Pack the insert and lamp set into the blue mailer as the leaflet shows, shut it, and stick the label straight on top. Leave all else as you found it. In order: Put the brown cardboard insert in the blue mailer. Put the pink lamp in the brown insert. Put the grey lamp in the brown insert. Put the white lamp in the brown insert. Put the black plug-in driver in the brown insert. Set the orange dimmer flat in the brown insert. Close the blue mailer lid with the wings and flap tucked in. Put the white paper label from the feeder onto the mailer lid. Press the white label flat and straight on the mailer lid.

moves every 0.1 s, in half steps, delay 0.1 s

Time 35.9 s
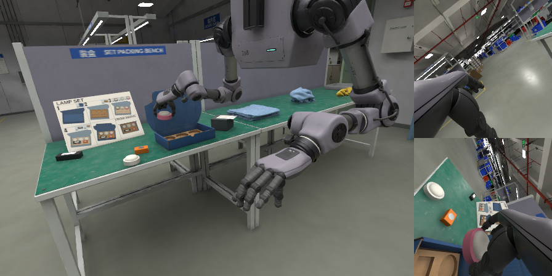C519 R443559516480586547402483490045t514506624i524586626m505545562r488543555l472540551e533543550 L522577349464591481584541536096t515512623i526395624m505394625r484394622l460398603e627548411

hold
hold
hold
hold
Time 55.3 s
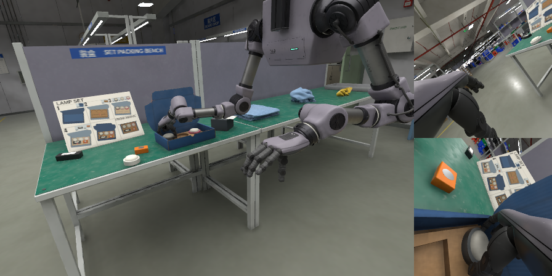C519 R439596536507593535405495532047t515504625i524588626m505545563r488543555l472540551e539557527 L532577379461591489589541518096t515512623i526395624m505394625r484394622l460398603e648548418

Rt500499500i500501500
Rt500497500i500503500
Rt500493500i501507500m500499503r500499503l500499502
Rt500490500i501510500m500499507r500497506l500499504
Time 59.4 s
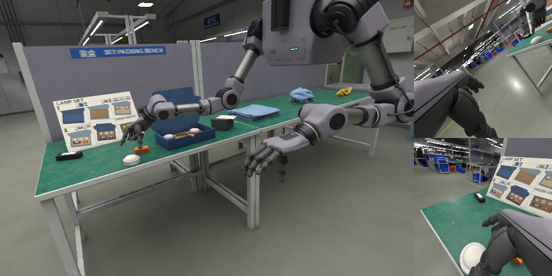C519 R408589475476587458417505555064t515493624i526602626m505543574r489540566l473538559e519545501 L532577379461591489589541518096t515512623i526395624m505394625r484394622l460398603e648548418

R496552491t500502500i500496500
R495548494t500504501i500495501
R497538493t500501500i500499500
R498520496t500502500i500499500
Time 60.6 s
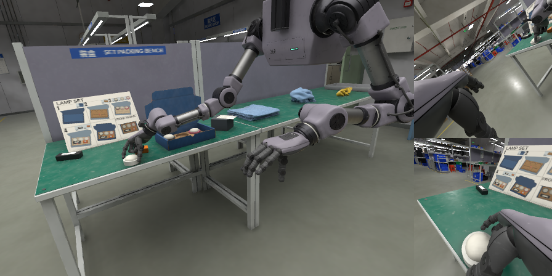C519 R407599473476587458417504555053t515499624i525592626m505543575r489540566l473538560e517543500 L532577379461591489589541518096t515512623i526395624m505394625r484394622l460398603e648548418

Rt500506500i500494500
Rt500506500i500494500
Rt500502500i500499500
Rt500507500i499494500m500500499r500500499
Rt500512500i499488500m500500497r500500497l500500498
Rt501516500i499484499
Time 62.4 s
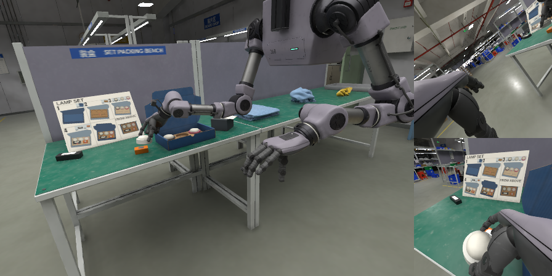C519 R425580492457580458445513582044t514506624i524586625m505544564r488542556l472539551e539555506 L532577379461591489589541518096t515512623i526395624m505394625r484394622l460398603e648548418

R561488588497548493500
R561492588498548492500
R561496588500550491500
R562502590505550491500
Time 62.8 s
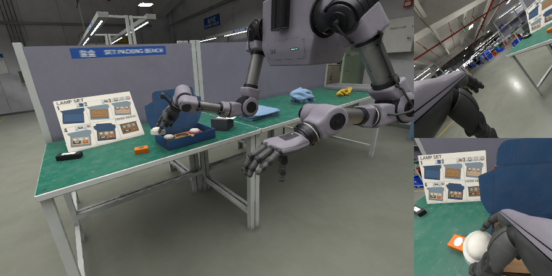C519 R438577510449581472477518596044t514506624i524586625m505544563r488542556l472539551e546558513 L532577379461591489589541518096t515512623i526395624m505394625r484394622l460398603e648548418

R563506588507550490500
R565508587509548491500
R561512579513544490500
R558514572515540491500t503516499m500501499r500501499l500501500
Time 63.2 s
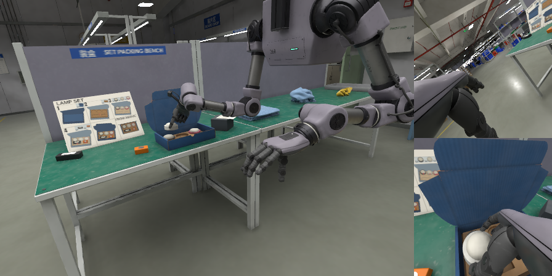C519 R453579531448586497515513598044t514506624i524586625m505544563r488542556l472539551e550560520 L532577379461591489589541518096t515512623i526395624m505394625r484394622l460398603e648548418

R549512557512530492500
R537510540510520493500
R519508522506512495500
hold
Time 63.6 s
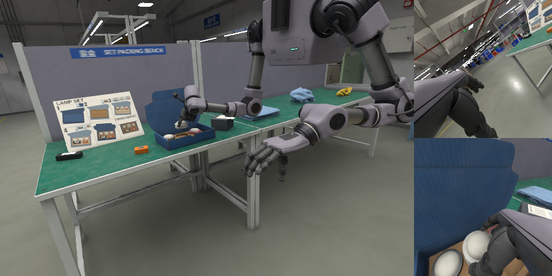C519 R461581540453587511531505595045t515506624i524586625m505545562r488543555l472540551e553560525 L532577379461591489589541518096t515512623i526395624m505394625r484394622l460398603e648548418

R498500501
hold
hold
hold
R490512516
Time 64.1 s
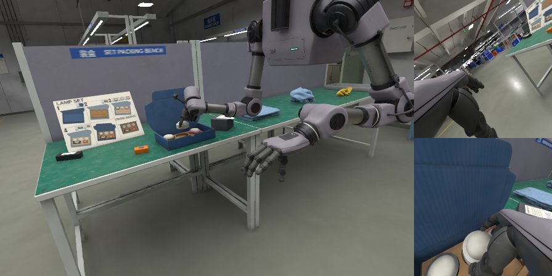C519 R461581541453588512532505595045t515506624i524586625m505545562r488543555l472540551e552560525 L532577379461591489589541518096t515512623i526395624m505394625r484394622l460398603e648548418

R480528529
R481544526
R491550513
R497546504
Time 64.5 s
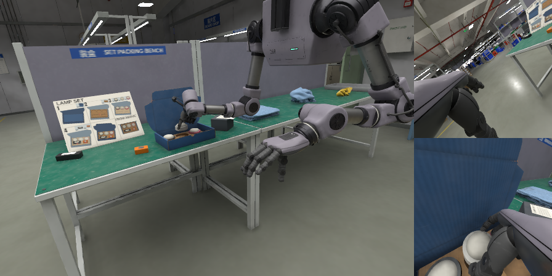C519 R458588545453588512532504595045t515506624i524586625m505545562r488543555l472540551e551560529 L532577379461591489589541518096t515512623i526395624m505394625r484394622l460398603e648548418

R500534500
R500526500
R500522500
R500512500
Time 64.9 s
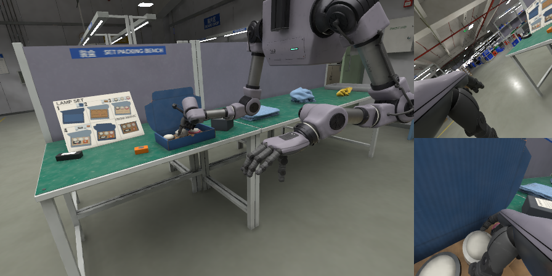C519 R458595546453588512532504595045t515506624i524586625m505545562r488543555l472540551e552560529 L532577379461591489589541518096t515512623i526395624m505394625r484394622l460398603e648548418

hold
hold
hold
Lm500507500r500502500
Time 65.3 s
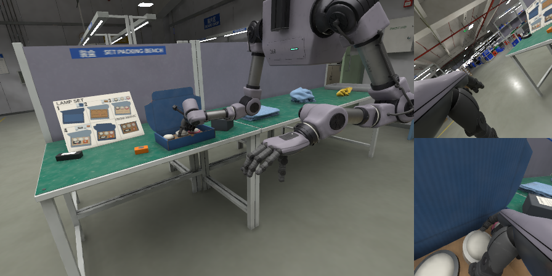C519 R458596546453588512532504595045t515506624i524586625m505545562r488543555l472540551e552560529 L532577379461591489589541518096t515512623i526395624m505394625r484394622l460398603e648548418

Lm500533494r502520501l502508504
Lm500555473r504551487l508536505
Li500501500m500549457r505561457l512560485
Lm500526462r502539448l510551457
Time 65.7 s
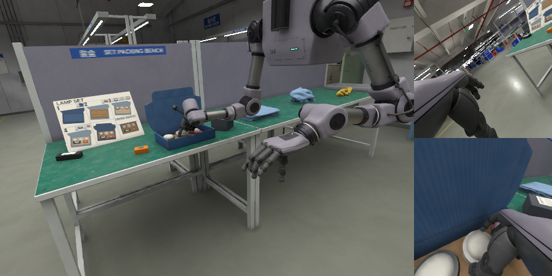C519 R458596546453588512532504595045t515506624i524586625m505545562r488543555l472540551e552560529 L532577379461591489589541518074t515512623i526395625m505449598r488448605l469439606e648548418

Lr500512463l504524456
Lm500502493r500502488l500504475
Lm500500495r500500495l500499491
Rt502512500i498488500 L499498498t500499500i499506501m500500496l500499496
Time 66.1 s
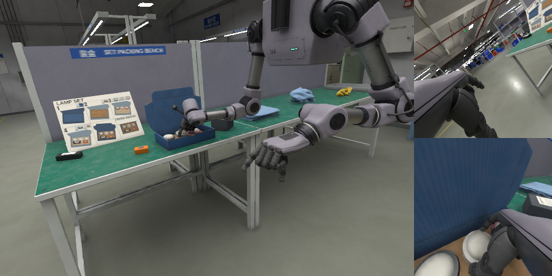C519 R458596546453588512532504595045t515506624i524586625m505545562r488543555l472540551e552560529 L532577379461591489589541518071t515512623i526396624m505457578r489461569l473463563e648548418

Rt501504500i500496500 L498492490493506499500t500495501i499509501
R499498498t500499500i500501500 L497486479485512496500t500492501i499508501
R499484498 L492484464480516494500t500492501i500506500
R501464497t500499500 L488486450476516491500t500493500i500505500
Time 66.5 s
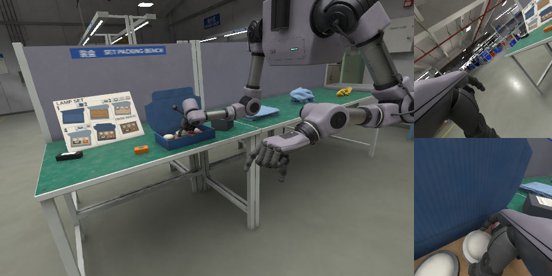C519 R458596545453588512532504595047t515504624i524588625m505545562r488543555l472540551e552560529 L532576376462591484591540510059t515506624i525405626m505457575r489460566l473462560e649547409

R504444494i500501500 L483492440473516490500t500494500
R508440485497496499500t500496500i500505500m500499505r500498504l500498504 L480500434475512490500i500504500
R518462472492478497500t500493500i500507500m500498507r500497506l501497505 L480506430479508488500i500501500
R528490460488458497500t500495500m500498507r500498508l501498506 L482510429482506489500
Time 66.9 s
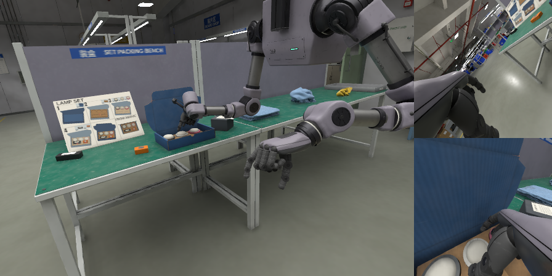C519 R459585543453588509529506595051t515502624i525591626m505544565r488542558l473539553e553560528 L528574362466590472594534494050t515499624i524410626m505457575r489460566l473462560e645543390

R530498464490444498500m500500506l500499505 L484510428482502489500i500499500
R520488477497440499500m500500505r500500504 L486510427484500490500
R507478492505438502500 L484508428485498492500
R501472497511438504500 L486508427487496491500
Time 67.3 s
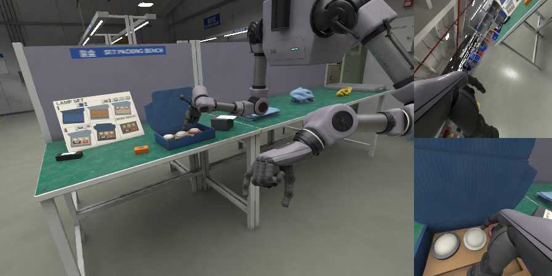C519 R464583536456589486490510599055t515498624i525595626m505543573r489540565l473537559e566561533 L525577347472588462596525488050t515498624i524410626m505457575r489460566l473462560e639541379

R498470501515440504500r500500501 L490506427489494490500
R493466503520440506500 L489504425489494492500
R489464505523442507500 L490502427490494493500
R491464504526444508500 L494502426490492493500
